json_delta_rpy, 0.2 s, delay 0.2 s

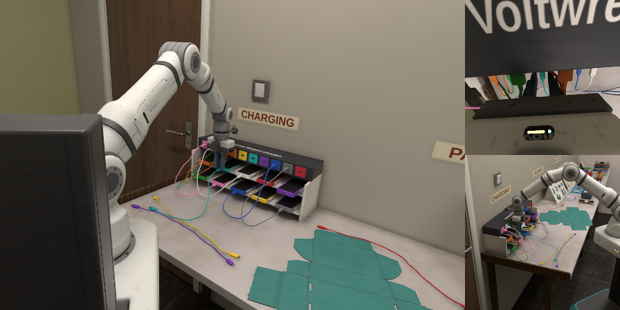R 589 -386 124, 0 -1 -100, -76 -64 0, 20. Base. Camera -480 -135 537, 91 -26 -31, -25 -97 7

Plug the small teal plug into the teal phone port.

{"arm": {"position": {"x": -12.4, "y": 31.5, "z": 34.5}, "rotation": {"roll": 0.0, "pitch": -0.1, "yaw": 8.3}, "grip": 0.22}}
